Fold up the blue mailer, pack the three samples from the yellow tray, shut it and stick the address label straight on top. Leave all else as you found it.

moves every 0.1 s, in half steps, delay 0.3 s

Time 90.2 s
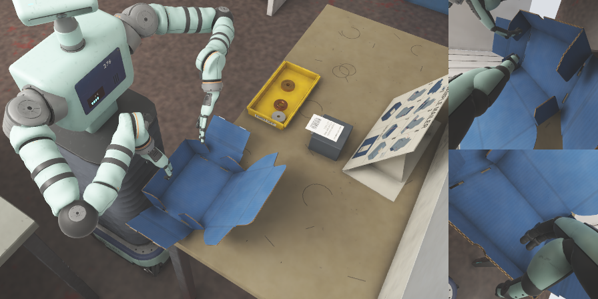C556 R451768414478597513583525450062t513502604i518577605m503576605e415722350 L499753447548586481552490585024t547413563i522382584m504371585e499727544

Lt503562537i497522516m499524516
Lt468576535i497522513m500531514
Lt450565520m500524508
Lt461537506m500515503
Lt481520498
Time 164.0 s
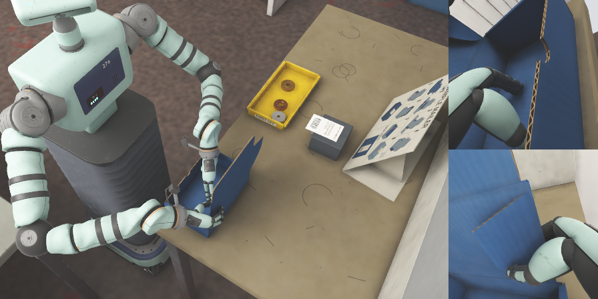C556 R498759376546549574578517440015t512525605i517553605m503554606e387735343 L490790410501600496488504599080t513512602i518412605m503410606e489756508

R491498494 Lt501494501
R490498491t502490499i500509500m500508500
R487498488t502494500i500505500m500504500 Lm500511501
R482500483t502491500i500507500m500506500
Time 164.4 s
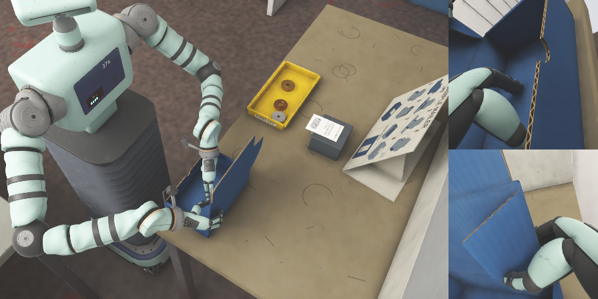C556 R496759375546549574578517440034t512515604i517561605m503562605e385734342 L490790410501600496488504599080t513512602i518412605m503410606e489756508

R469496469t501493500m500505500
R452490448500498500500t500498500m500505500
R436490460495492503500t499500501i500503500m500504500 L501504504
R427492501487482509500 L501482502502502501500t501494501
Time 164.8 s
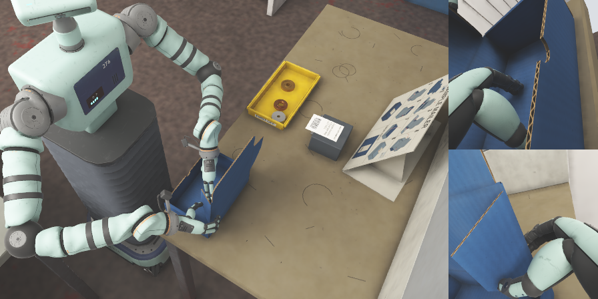C556 R492759371546549574578517440050t514506604i518569605m503568605e382733341 L490790410501600496488504599080t513512602i518412605m503410605e489756508

R422490535482476512500t499499500i500504500m500503500 L501458504
R419490547480472513500t500499500 L497440512504502501500t500501501m500498500
R425490548478472513500t500498500i500503500m500503500 L492432523506502502500t499503501m500492499
R440494546478472511500 L490428528510502501500m500491499
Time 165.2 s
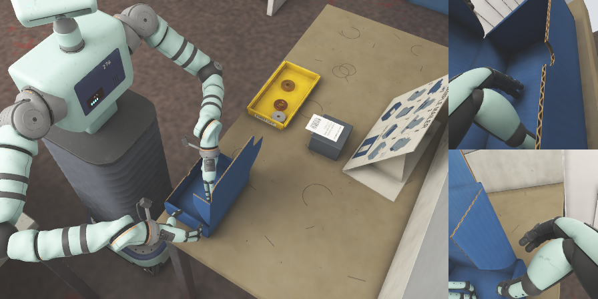C556 R477758366538555574582517445056t513504604i518573605m503573605e370725337 L491787410501600498489503599078t513507603i518412605m503419606e490755507

R466496543479472509500t500497500i500503500m500503500 L492426531512500503500i500499500
R494498540477472508500t500498500i500502500 L495428534511498505500t500501500
R513500537476472506500t500497500i500503500m500503500 L507442537511496507500t500499500i500501500m500501499
R519500538476474504500t500498500 L521460537507494512500m500502500
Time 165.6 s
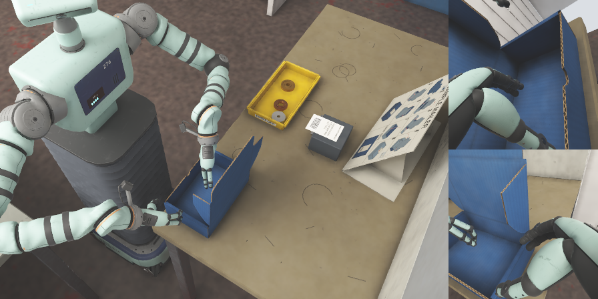C556 R463757375519569569590516460061t513502604i518576605m503576605e362715336 L489773415501600503490497599080t513510604i518412605m503412606e496748507

R521498539476474504500t500498500i500502500m500503500 L530474535502492517500i500502501m500499500e506486531
R519498538476474504500 L532486535500490516500t500491503i500506502m500502501e502496532
R519500538476474504500t500498500i500502500m500502500 L532492533500488515500t500498501i500504501m500502500e502496532
R517500536476474504500 L533492532500490515500t500497501i500503500m500504500e501494529
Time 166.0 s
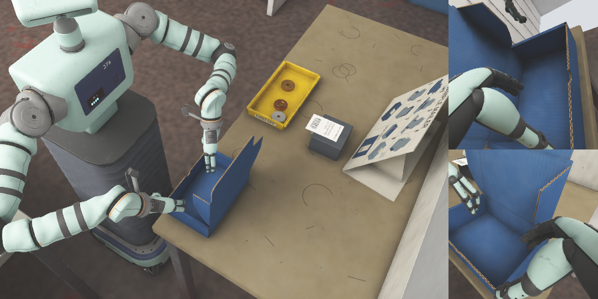C556 R465758382503581558596514476067t513499604i518579605m503579605e370716336 L492762422493599508487491599080t513509603i518413605m503413605e502738511

R517498536476474504500t500497500i500503500m500502500 L534492530500490516500t500498499i500501499m500504499
R519500536476476504500t500498500i500502500 L532492529500490516500i500501500m500504500
R521506530477476500500t500497500i500503500m500503500 L535494530497486518500t500497500i500503500m500505500
R523514523481478495500 L540498529492480521500t500492501i500506501
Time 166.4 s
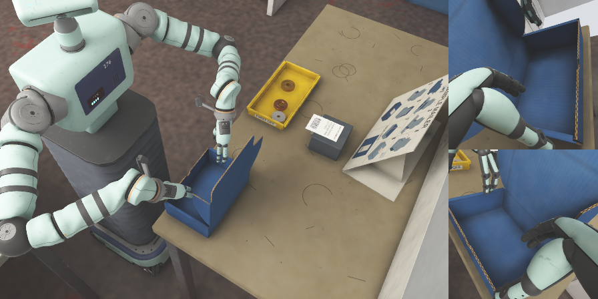C556 R468758389491589544599514491071t513497604i518581605m503581605e383716336 L498761428483598507481489598076t513505605i517418606m503414606e502737518

R523520516483480493500t500498500i500502500m500503500 L542498528489478524500t500481501i500514501m500507500
R524520512482480491500 L543498526489476526500t500499500i500501500m500502500
R524520511482478491500t500498500i500502500m501503500 L543500526488476528500t500494500i500502500m500503500
R524522512484478492500 L543500526487476526500t500507499i500494499m500501500
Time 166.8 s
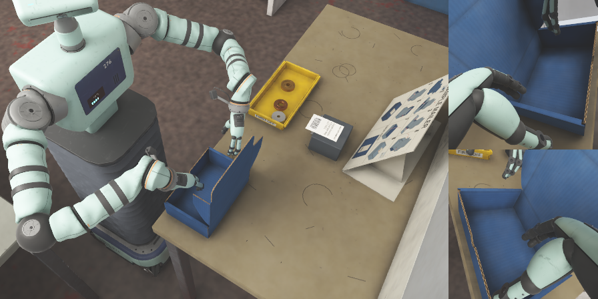C556 R474761395485596524599514509078t513494604i518585605m503584605e395717339 L507760435465594500470489595064t513498605i517422606m503420605e501736525

R524526512484480492500t500497499i500502499m500503500 L543500526487476526500t500503499
R522528512482480491500 L541502525489476526500t500490499i500506500m500506500e486518513
R518536509484484490500i500502499m500502500 L543500516487474526500t500501500i500502500m500501500
R511552507491488487500i500503499 L548498498488472524500t500494500i500503500m500503500
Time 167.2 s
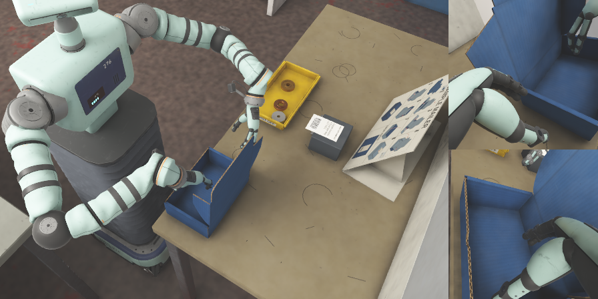C556 R480767397488599509597510524080t512491604i518588605m504587605e402720342 L516760440448584484455490589057t513494605i517424606m503424605e499738532

R503562503497494487500 L551500478489472520500t500499500
R498564499503498488500e476560514 L553498462487470517500t500501500i500499500m500500499
R497556497503500490500 L555496457485470517500t500506500i500498500m500497500
R496542501502500492500 L556496455485470517500t500508499i500497499
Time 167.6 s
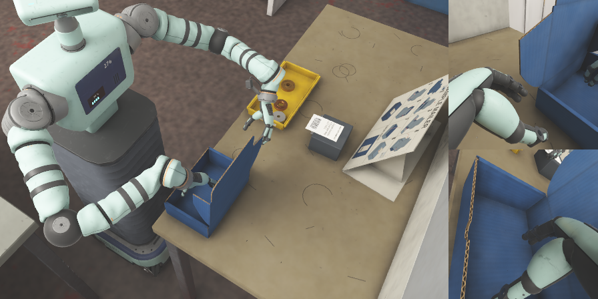C556 R484777398495600499594505533080t512490603i518586605m504589605e405727346 L527760441438571465441488580051t513490605i517427606m503427605e497741533

R496534501 L557498455485468517500m500497500
R498530501 L557498455485468517500
R498522501 L543496464489474511500m500499500
Rm500501501 L520498480t500501500
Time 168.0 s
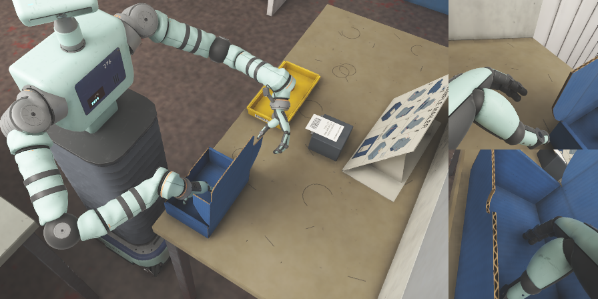C556 R484789398501600501594499534080t512490603i518588605m504589605e401737348 L540759431439557445426486566058t513495605i518425606m503425605e498743524

hold
Rt502501500
hold
Rm501502502
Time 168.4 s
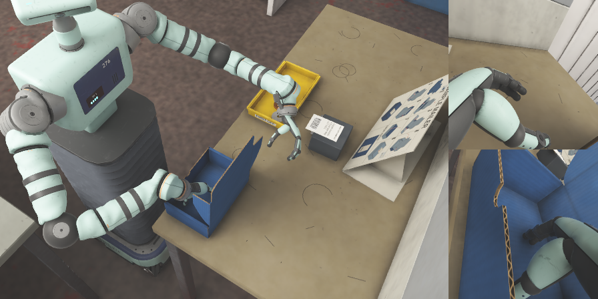C556 R484790398503600501594497534080t512489603i518588605m503589604e400739349 L547759425444548433419484556061t513498604i518424605m503423605e499743516

Rt502502501
L502498501
Rt502502501
Rt502502501
Rm500503502
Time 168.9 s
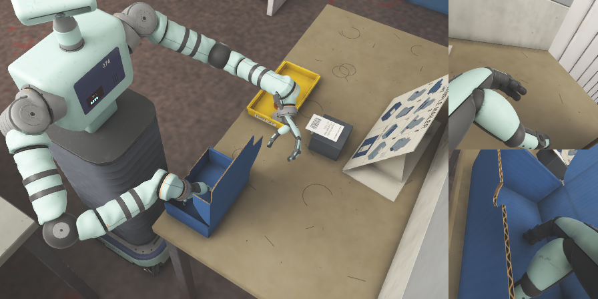C556 R484790398503600501594497534080t512488602i518588605m503589605e400739349 L547759425444549433419484556062t513498604i518424605m503423605e499743516

Rt503503500
Rm500503501
L497498495
Rt504503501 L480498476
Rt504504501 L458498462500498500500
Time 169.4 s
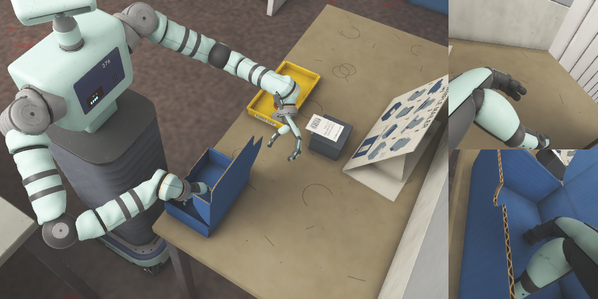C556 R484790398504600501594496534080t512489603i518588605m503589606e400740349 L548759425444549433419484556062t513498604i518424605m503423605e499743516

Rt504506502m500503501 L450500487500496500500
Rt503507502 L447502519499494502500
Rt503508502 L444508533499490502500
L442510530500488500500
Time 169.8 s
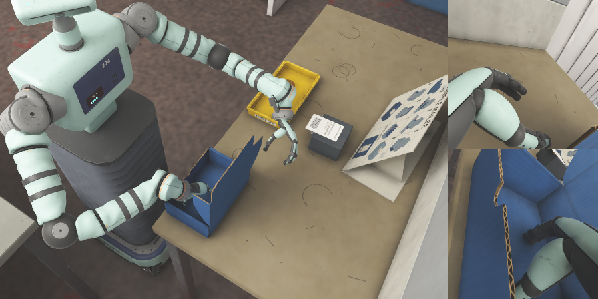C556 R484790398504600501594496534080t513489602i518588605m504589605e400739349 L543759420445549432418484555062t513498604i518424605m503423605e498745516

L443504505499490502500
Rt503506501m500503500 L445496479499494502500t499502500i500501500m500502500
L455490459500496500500t500504500
Rt503505501 L468488450500498500500t501501500i500504500m500503500e499516465
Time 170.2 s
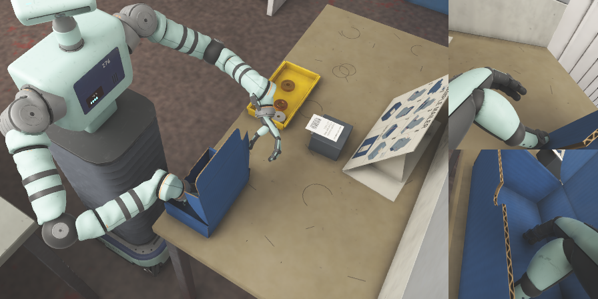C556 R484790398504600501594496534080t513490603i518588605m504590606e400739349 L531761425450549428414484549058t513494604i518424605m503423605e493749529

Rt503504500 L479490455t502498500i500503500m500501500e500514463
L486492465499498502500t502492500i500505500m500501500e501506471
L492496475t502487499i500508500m500504499
R499520502t503505502m500502501 L495498480t502488499i500508500
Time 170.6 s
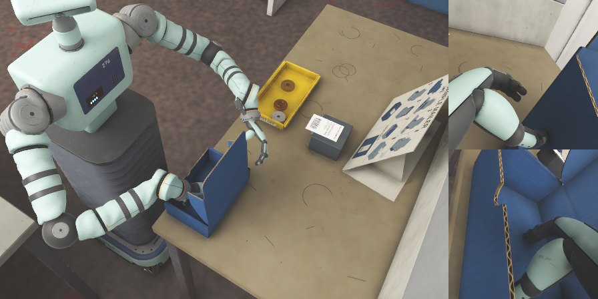C556 R483790398503600500594497534080t513490603i518588605m503590605e400739349 L521759419453549426412484545056t511494604i517425605m503425605e491752527

L498498483t502491499m500504500
Rm500501501 L500498485t501499500i500500501m500501500
Rt504505501 L500498485500498500500t501497500i500503500m500504500
Rt504504501 L500498485t501497500m500504500
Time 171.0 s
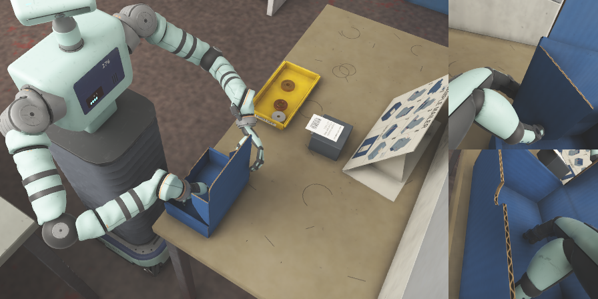C556 R483790398503600500594497534080t513490602i518588605m504591605e400739349 L518758413453548426412484545043t512486604i517432605m503428605e491753522

L499498487i500504499m500504500
L501498490t501496500m500503500
L503498490i500502500m500503500
L503498490t501497500i500502500
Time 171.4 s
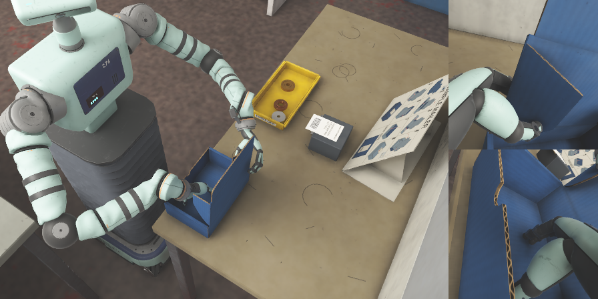C556 R484790398503600501594497534080t513490603i518588605m503590605e400739349 L518758410454548426412484544034t512481603i517437605m504433605e491753519

L503498490t501497500i500502500m500502500
L504498493t501496500i500502500m500502500
L504498493500498500500i500503500m500502500
Rt503504500m500501501 L504498493t502495499i500503500m500503500
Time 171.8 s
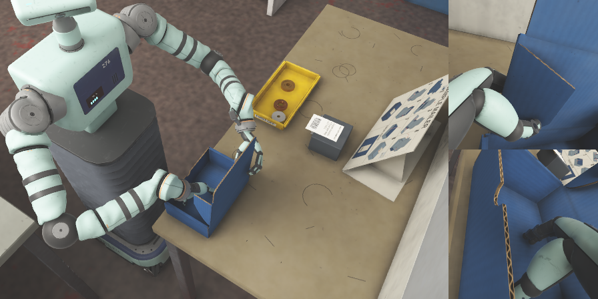C556 R484790398503600501594497534080t513490603i518588605m503590605e400739349 L518758408454548426412484544028t512478604i517439605m504436605e492753517

Lt502494499i500504499m500503500
Lt502492498i500504499m500504500
Rt503505501 Lt502492498i500505499
L502500499t501492498i500504499m500503499
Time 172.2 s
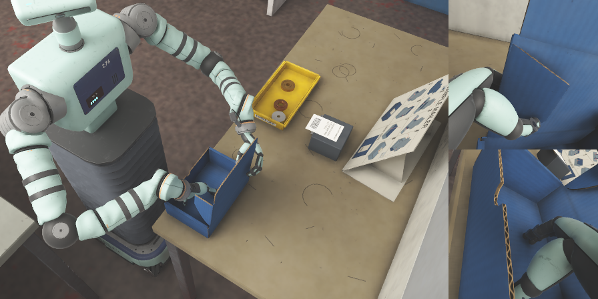C556 R484790398503600501594497534080t513490603i518588605m503590605e400739349 L518757406454548425411484544023t512476604i517443605m504439605e492753516

Rm500500501 Lt501492498i500504499m500503499
Lt501495499i500503500m500502500
Rm500499501 Li500503500
Lt501496499i500503499m500502500
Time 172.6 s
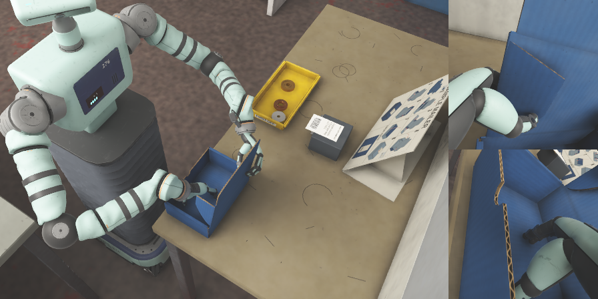C556 R483790398503600501594497534080t513490602i518588605m504591605e400739349 L518757406454548425411484543013t513470602i517447604m504443604e492753516

Lt501495499i500504499
Rm500499502 Lm500502500
Lt500495499m500502500
Lt500494498i500504499
